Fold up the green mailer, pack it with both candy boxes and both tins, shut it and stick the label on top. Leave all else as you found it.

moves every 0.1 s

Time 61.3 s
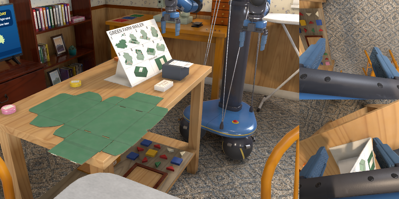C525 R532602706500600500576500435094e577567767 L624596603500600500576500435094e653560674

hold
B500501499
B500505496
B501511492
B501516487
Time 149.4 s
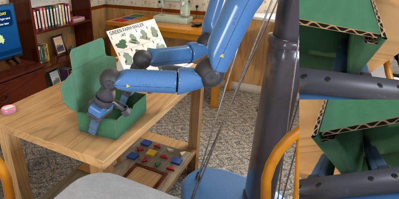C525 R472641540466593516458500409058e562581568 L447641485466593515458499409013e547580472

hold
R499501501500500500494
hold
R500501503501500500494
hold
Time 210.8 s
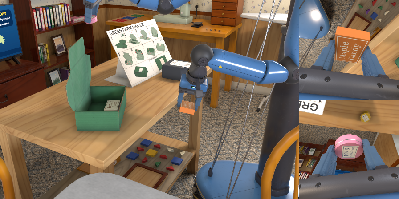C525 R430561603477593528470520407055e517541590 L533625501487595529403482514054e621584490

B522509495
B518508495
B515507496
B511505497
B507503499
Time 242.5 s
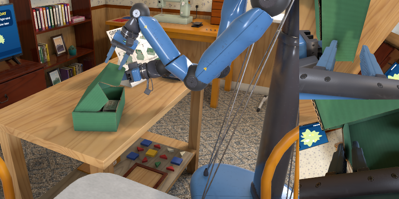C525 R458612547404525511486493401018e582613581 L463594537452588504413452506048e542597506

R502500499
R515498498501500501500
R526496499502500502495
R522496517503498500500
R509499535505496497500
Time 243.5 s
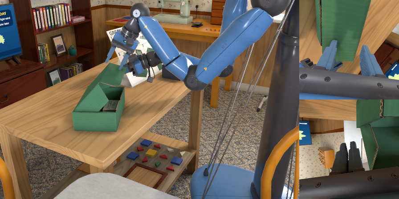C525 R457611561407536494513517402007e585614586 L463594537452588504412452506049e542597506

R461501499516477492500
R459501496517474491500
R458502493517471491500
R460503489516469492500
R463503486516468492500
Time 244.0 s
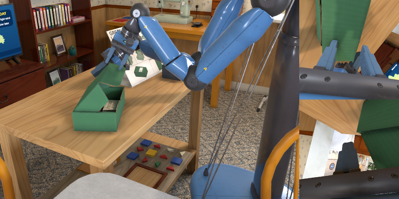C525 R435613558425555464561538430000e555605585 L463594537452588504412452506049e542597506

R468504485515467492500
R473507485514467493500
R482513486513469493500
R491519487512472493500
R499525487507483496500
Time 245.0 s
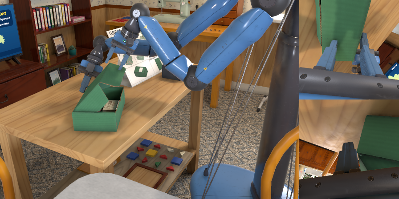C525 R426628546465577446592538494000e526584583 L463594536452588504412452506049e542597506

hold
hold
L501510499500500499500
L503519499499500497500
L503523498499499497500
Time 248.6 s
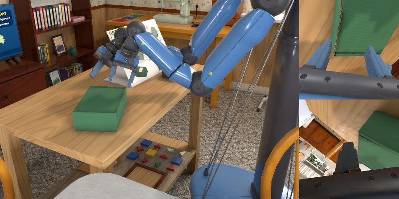C525 R438612554440560447570571500000e549603587 L468615538469595508405468502070e547601502

R550494520502498533500
R544496521501499527500
R531497518500500518500
R515499510500500509500 L500500500
R504501502500500503500
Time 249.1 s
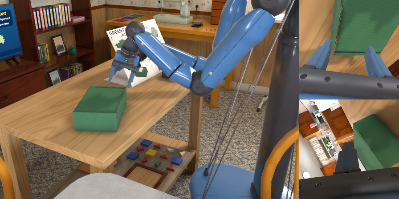C525 R457610563421532447536593503000e580613590 L468615538469595508405468502070e547601502

hold
hold
B499499499
B492496490
B479490476
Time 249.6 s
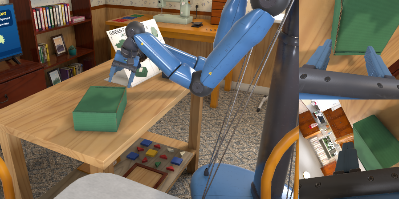C525 R458610565421532448536593502000e582613591 L468615540469595509405469503070e548601504

B466484461
B458480453
B457479451
B461481455
B470486465
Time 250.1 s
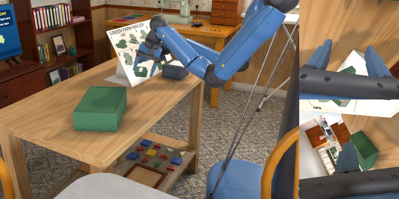C525 R489609600413531462535594496000e613613603 L495614573470594514407468519070e565601523

B483493480
hold
hold
hold
hold
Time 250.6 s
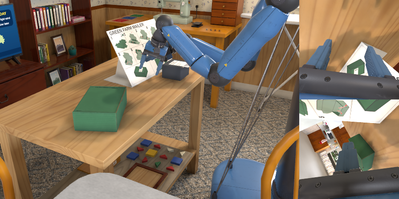C525 R493610604412532465536593495000e620613604 L498615577471595515408469522070e569601526

hold
hold
hold
hold
hold
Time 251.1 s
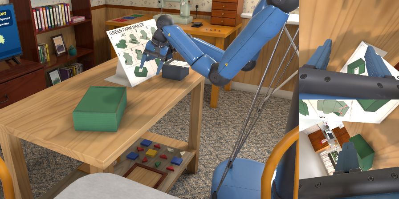C525 R494610605412532465535593495000e620613605 L499615578471595515408468522070e569601526

hold
R514500502501506500534
R529501504502513500500
R542502506504518500500
R551501508505522500500
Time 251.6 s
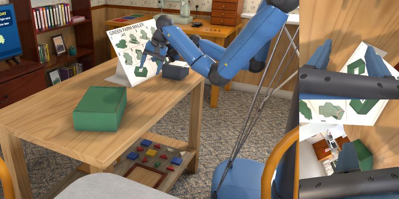C525 R505611607407533481535593492000e634615601 L499615578471595515408468522070e569601526

R555501509504522502500
R555501509504520503500
R554501510504517503500
R552501510504515503500
R551504511503513503500
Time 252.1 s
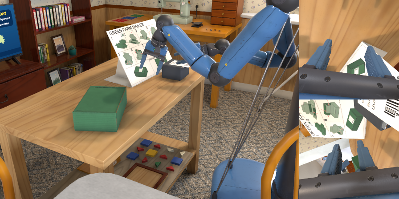C525 R535611612406529518527595488034e669607600 L499615578471595515408468522070e569601526

R549506512503511503500
R544513515503510503500
R537520518503510504500
R527523518503509503500
R518520516503507502500
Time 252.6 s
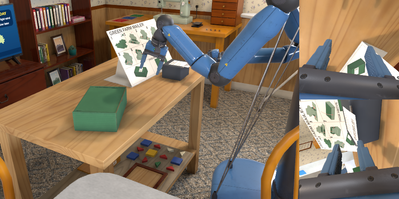C525 R557619620409522536519597489034e689595605 L499615578471595515408468522070e569601526

R509513511502505501500
hold
R500500500
hold
hold
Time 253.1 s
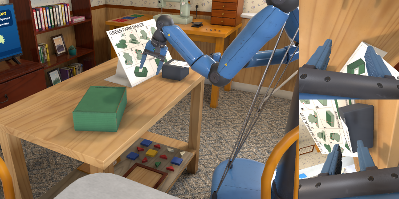C525 R560623623411521540518598490034e690595605 L499615578471595515408468522070e569601526

R494501503
R486503507
R483503508
R483503508
R487501506499500500500
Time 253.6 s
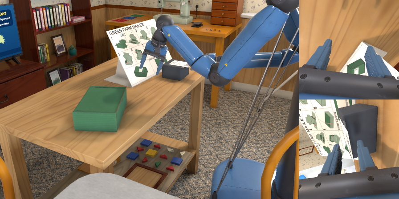C525 R553624626411520540518598490034e684599598 L499615578471595515408468522070e569601526

R491498504
R495496502500500500500
R498498501
hold
R500500500500500500495
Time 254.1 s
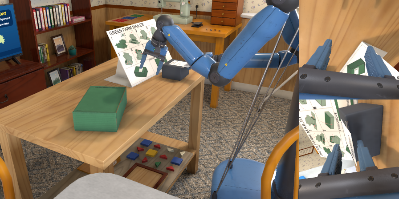C525 R550623627411521540518598489034e681601596 L499615578471595515408468522070e569601526

hold
hold
R500500500500500500495
R500500500500500500495
R501500500500500500495
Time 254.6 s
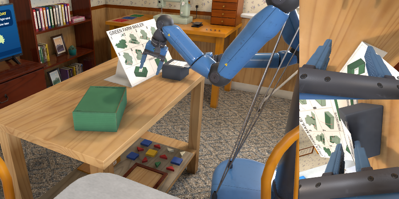C525 R550623627411521540518598489021e681601596 L499615578471595515408468522070e569601526

R501499500500500500495
R500499500500500500495
R500500500500500500495
R500500500500500500495
R500500500500500500496
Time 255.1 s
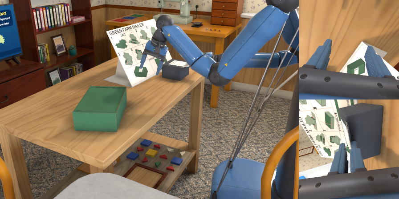C525 R550623627411521540518598489010e682601596 L499615578471595515408468522070e569601526

R500500500500500500497
hold
R500500499500500500497
hold
R500499500
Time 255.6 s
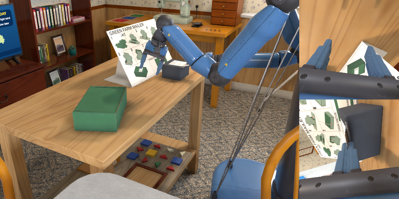C525 R550623627411521540518598490000e681601597 L499615578471595515408468522070e569601526

hold
R502495498
R505489497
R508486496
R507484496
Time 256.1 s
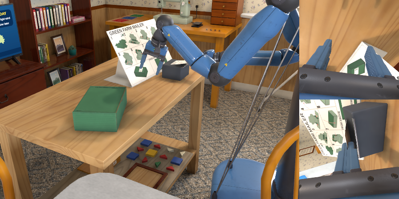C525 R552619626411521540518598489000e684599598 L499615578471595515408468522070e569601526

R506481496
R505477497
R504476498
R504476498
R502484499
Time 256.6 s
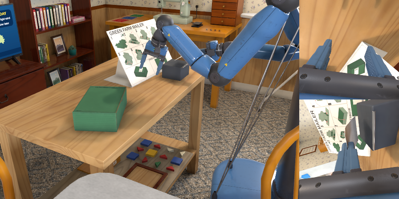C525 R555607625411521540518598489000e687597600 L499615578471595515408468522070e569601526

hold
R500499500
hold
R499500499 L499500499500500500495
R490499492500498500500 L490499493501499499500
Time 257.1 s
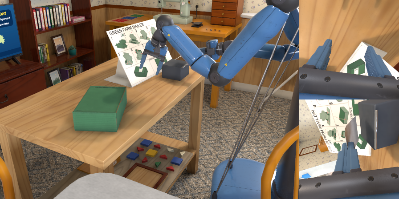C525 R554606624411521540518598489000e687597601 L499615577471595515408469522070e569601526

R479499482500496501500 L478498485502499498500
R467500470500493502500 L464497477504499496500
R458501460500492502500 L454497470505498495495
R454501456500492502500 L450496466505497495500
R454500455500493501500 L450496465505497495495
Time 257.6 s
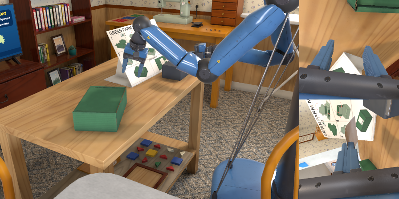C525 R534606605406518528516598492000e668607610 L476613562479595522405475516056e556595521

R456499455500494501500 L450495465506497496500
R456499455500494501500 L451494465506497496495
R456500455500494501500 L451494464506497496500
R456499455500495501500 L451494464506497496495
R456499454500495501500 L452494464506497497500
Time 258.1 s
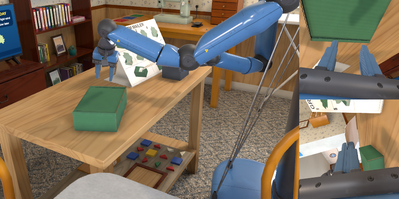C525 R509606580403515519514599493000e639614604 L449611542485594532402482508046e536579511

R457500454500495501500 L454493465507497499495
R457500455500495500500 L462494470506497500500
R457499455500495500500 L473494477504497500495
R457499455500495499500 L485496487
R457499456501495499500 L495498496500499501495
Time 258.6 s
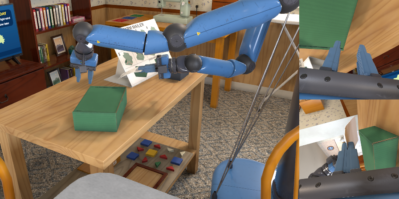C525 R485606554402515511515599495000e613612589 L434608529485591539402483503031e522558502

R458500456501495498500 L500500501
R458501456500495497500 L500500501500500500495
R458503456500495496500 L500500501
R459506458500495495500 L500500500500500500495
R466507466499496495500
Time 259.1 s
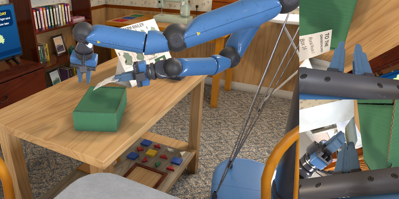C525 R463607530402521503521598497000e590598573 L434608530485591538402482502021e522558502

R475506476499497496500 L501499500500500500495
R486504488500498497500 L501499501
R495501497 L501499501500500500495
hold
L500500500500500500497
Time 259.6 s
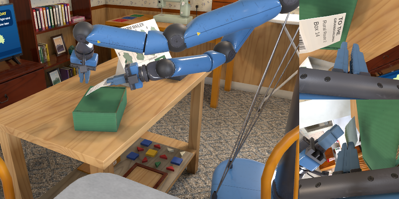C525 R457608525403524500524597497000e582590567 L434608530485591538402483502006e523559502

L500500500
R500501500 L500500500500500500497
R501508499 L504506499
R503517498500499500500 L509513498
R506522498 L511518498
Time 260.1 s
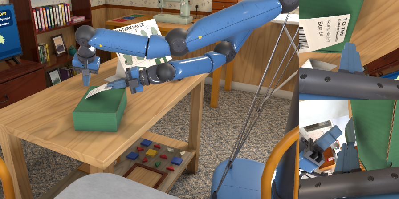C525 R458613524403524500524597498000e582591567 L436612529485591538402483502000e524562502

R507520499 L511519498500500501500
R505513500 L509519499
R503505500 L506517499
L503515500
L502514500
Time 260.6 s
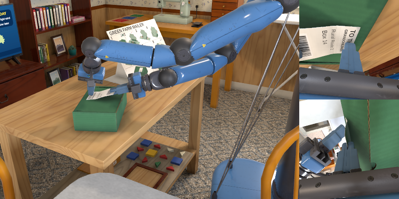C525 R460618524403524500524597498000e583592568 L440622529484591538402482502000e529571501

L501508500
L500506500
hold
R500498500500500501512
hold
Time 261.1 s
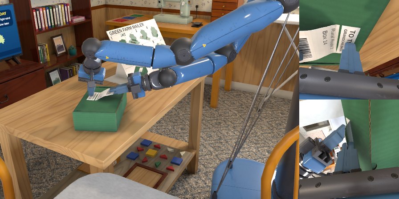C525 R460618524403524499524597498000e583591568 L440622529484591539402482502000e529571501

hold
hold
R501500499
R510497499
R520492500500500499540
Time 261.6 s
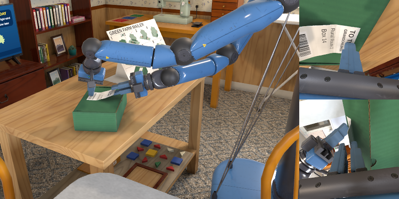C525 R463616524403524500524597498019e585593568 L440622529484591539402481502000e529571501

R522484506500500499540
R518477512500500500540 L500505500
R507471520500500500540 L500499500
R496467526500500500539 L501491500
R492468525 L507487499
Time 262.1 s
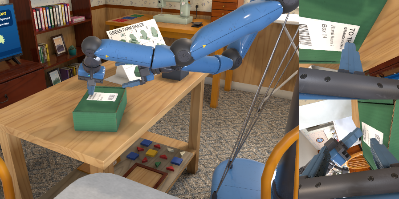C525 R468602534403525499525597498091e593601575 L440620529484591538402482502000e529571501

R494473522 L516488498
R497482513 L522495498
L522501498
L514506499
L504510500
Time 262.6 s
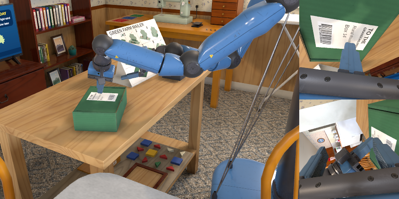C525 R467596538403524499524597498094e591601577 L449619528484591538402481502000e537582501

L500512500
L500513500
L500508500
hold
hold
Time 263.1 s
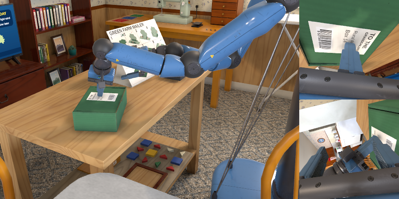C525 R467595538403524499524597498094e591600577 L449622528483591538402481502000e537582501

hold
L501499500
L501491500
L508487499
L517487499
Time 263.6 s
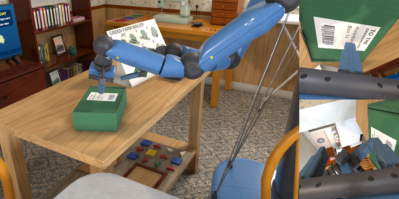C525 R466596538403524499524597498094e591601577 L451619528484591538402482502000e538583501

L522495498
L521501498
L513507498
L504510500
L500512500
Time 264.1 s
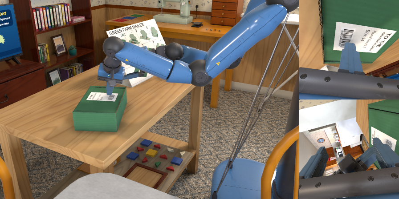C525 R467596538403524499524597498094e591601577 L459621527484591538402482502000e544590500

L500512500
L500508500
hold
hold
hold
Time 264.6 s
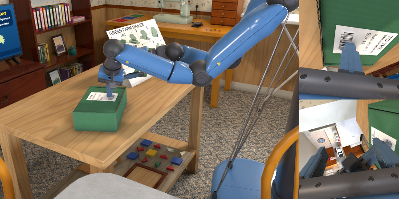C525 R467596538403524499524597498094e591600577 L458622527483591538402481502000e545590500

hold
hold
L501494500
L500481499500500499540
L494468495500500500540
L489463489500500500540
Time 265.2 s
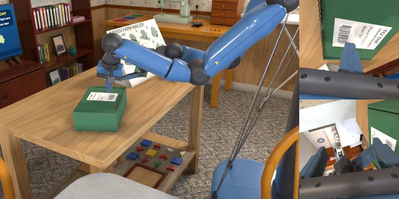C525 R467596538403524499524597498094e591601577 L457615526484591538402482502001e542588500

L485463484500500500540
L482465481500500500540
L482470483500500500540
L486477487500500500540
L493487493500500500536
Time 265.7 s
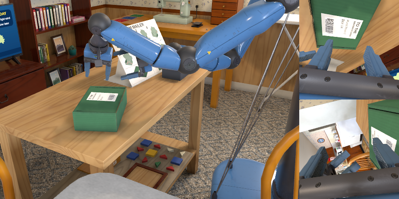C525 R467596538403524499524597498094e591601577 L449598517484591538402482502073e532576496

hold
hold
L500500500
hold
hold
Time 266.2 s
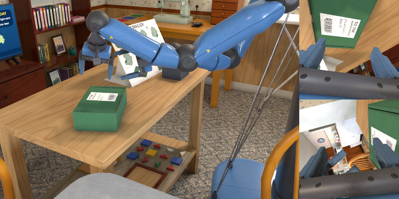C525 R467596538403524499524597498094e591601577 L448597517484591538402482502094e531575495

hold
hold
hold
hold
hold
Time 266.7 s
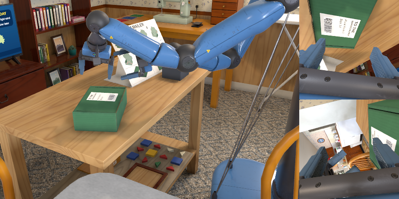C525 R467596538403524499524597498094e591601577 L448597517484591538402482502094e531575495

done
